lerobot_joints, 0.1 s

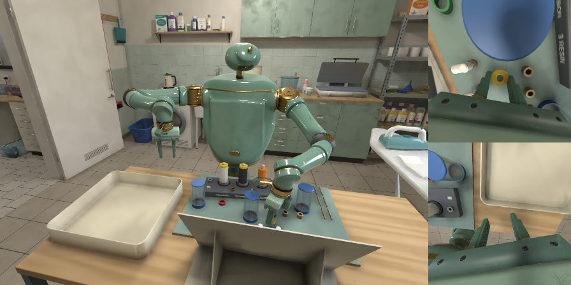R joints 101 61 -92 121 128 -110 76, 407 -264 1046, 1 0 -100, 34 -94 1, 45. L joints 69 30 -67 74 108 -108 -41, 548 188 903, -5 -13 -99, -91 42 -1, 34. Torso joints 354. Base. Camera 1211 115 1479, -90 -19 -40, -21 98 0
{"right_j1.pos": 100.9, "right_j2.pos": 60.7, "right_j3.pos": -91.5, "right_j4.pos": 121.2, "right_j5.pos": 128.3, "right_j6.pos": -110.4, "right_j7.pos": 76.2, "right_grip.pos": 41, "left_j1.pos": 69.1, "left_j2.pos": 29.9, "left_j3.pos": -66.8, "left_j4.pos": 73.7, "left_j5.pos": 107.7, "left_j6.pos": -108.4, "left_j7.pos": -41.3, "left_grip.pos": 31, "t1.pos": 353.7, "forward.pos": 0.0, "left.pos": 0.0, "turn_left.pos": 0.0}

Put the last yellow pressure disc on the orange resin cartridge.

{"right_j1.pos": 100.9, "right_j2.pos": 60.8, "right_j3.pos": -91.5, "right_j4.pos": 121.2, "right_j5.pos": 128.3, "right_j6.pos": -110.4, "right_j7.pos": 76.2, "right_grip.pos": 41, "left_j1.pos": 73.3, "left_j2.pos": 32.1, "left_j3.pos": -67.5, "left_j4.pos": 78.7, "left_j5.pos": 114.2, "left_j6.pos": -113.5, "left_j7.pos": -35.0, "left_grip.pos": 27, "t1.pos": 353.7, "forward.pos": 0.1, "left.pos": 0.1, "turn_left.pos": 0.0}
